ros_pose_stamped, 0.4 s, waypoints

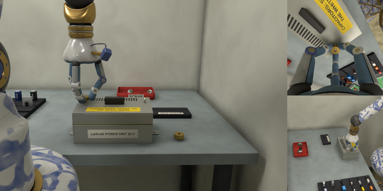R 410 31 100, 1 0 -100, -58 82 -1, 20, tips 0 -17 147, 16 8 147, -16 10 147. Base. Camera -151 -278 274, 93 25 -26, 26 -97 2
pose: {position: {x: 0.4102, y: 0.0306, z: 0.1001}, orientation: {x: -0.303, y: 0.953, z: -0.003, w: 0.003}}
gripper: {position: 0.0196}
thumb: {thumb_x: 0.0000, thumb_y: -0.0167, thumb_z: 0.1465}
index: {index_x: 0.0162, index_y: 0.0076, index_z: 0.1470}
middle: {middle_x: -0.0157, middle_y: 0.0103, middle_z: 0.1469}
base: {forward: 0.0000, left: 0.0000, turn_left: 0.000}

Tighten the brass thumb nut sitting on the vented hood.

pose: {position: {x: 0.4111, y: 0.0305, z: 0.1003}, orientation: {x: 0.164, y: 0.986, z: -0.001, w: 0.001}}
gripper: {position: 0.0039}
thumb: {thumb_x: 0.0000, thumb_y: -0.0046, thumb_z: 0.1407}
index: {index_x: -0.0026, index_y: -0.0003, index_z: 0.1371}
middle: {middle_x: 0.0007, middle_y: -0.0012, middle_z: 0.1371}
base: {forward: -0.0001, left: 0.0000, turn_left: 0.000}
